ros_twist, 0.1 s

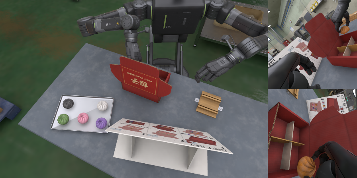R 455 -260 129, 21 -36 -91, 86 52 -1, 28, tips 15 18 124, 15 76 125, 6 45 62, -10 42 56, -22 42 51. L 546 77 162, 19 -37 -91, -40 82 -42, 31, tips 15 -24 124, 23 -69 125, 6 -70 125, -10 -40 66, -22 -39 59. Base. Camera 1025 -185 857, -52 -6 -85, -4 100 -5

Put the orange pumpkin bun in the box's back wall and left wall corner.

right_twist: {linear: {x: 0.126, y: 0.198, z: -0.026}, angular: {x: 0.00, y: 0.00, z: 0.00}}
right_gripper: {position: 0.013}
right_thumb: {thumb_x: 0.000, thumb_y: 0.000, thumb_z: 0.000}
right_index: {index_x: 0.000, index_y: 0.000, index_z: 0.000}
right_middle: {middle_x: 0.000, middle_y: 0.000, middle_z: 0.000}
right_ring: {ring_x: 0.000, ring_y: 0.000, ring_z: 0.000}
right_little: {little_x: 0.000, little_y: 0.000, little_z: 0.000}
left_twist: {linear: {x: 0.000, y: 0.000, z: 0.000}, angular: {x: 0.00, y: 0.00, z: 0.00}}
left_gripper: {position: 0.031}
left_thumb: {thumb_x: 0.000, thumb_y: 0.000, thumb_z: 0.000}
left_index: {index_x: 0.000, index_y: 0.000, index_z: 0.000}
left_middle: {middle_x: 0.000, middle_y: 0.000, middle_z: 0.000}
left_ring: {ring_x: 0.000, ring_y: 0.000, ring_z: 0.000}
left_little: {little_x: 0.000, little_y: 0.000, little_z: 0.000}
cmd_vel: {linear: {x: 0.000, y: 0.000}, angular: {z: 0.00}}
